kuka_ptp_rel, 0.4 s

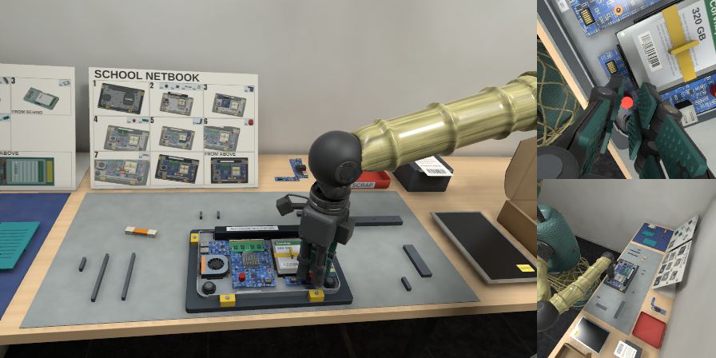R joints 111 44 66 129 -84 -74 45, 551 -108 51, 0 0 -100, 59 -81 0, 16. Torso joints 542. Camera 135 186 540, 78 -35 -52, -36 -93 8

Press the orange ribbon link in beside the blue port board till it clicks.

PTP_REL {A1 2.25, A2 -2.06, A3 1.41, A4 -0.44, A5 0.11, A6 -2.07, A7 0.49}
SET_torso({t1 1.2})
